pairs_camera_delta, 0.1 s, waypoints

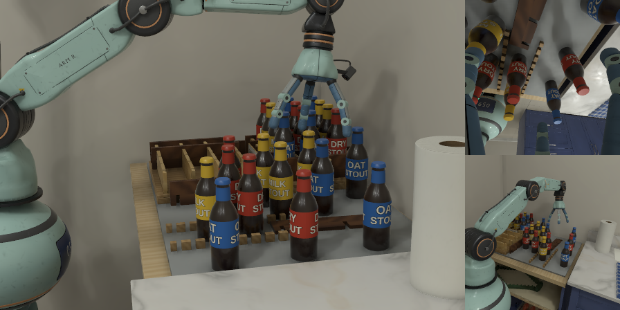R 150 -59 1303, -12 99 7, 2 8 -100, 142, tips 0 -82 147, 70 41 147, -71 41 147. Base. Camera 511, -3 -97 -25

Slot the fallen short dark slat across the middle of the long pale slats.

position x=+4 y=+9 z=-3 rotation rx=-0.5 ry=+0.6 rz=-0.2 thumb thumb_x=+0 thumb_y=+1 thumb_z=+0 index index_x=+0 index_y=+0 index_z=+0 middle middle_x=+0 middle_y=+0 middle_z=+0 | base forward=+0 left=+0 turn_left=+0.0
